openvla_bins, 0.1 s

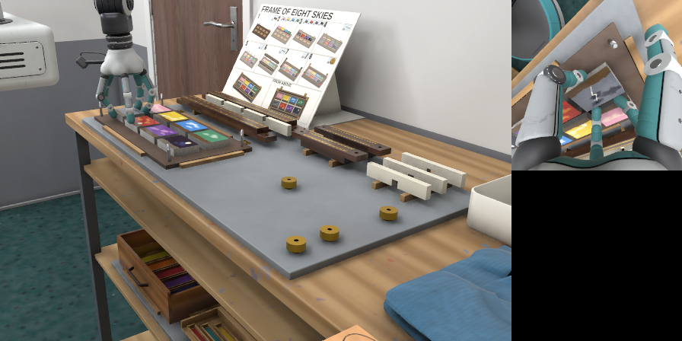R -310 -149 1308, 4 92 38, 84 -24 49, 60, tips 0 -38 147, 98 -32 140, 23 31 146, -23 31 146, -97 -32 140. Base. Camera 369, 0 -93 -36

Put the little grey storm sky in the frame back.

127 128 127 128 128 128 95 128 127 128 127 129 128 128 129 129 128 129 129 127 128 128 128 128 128
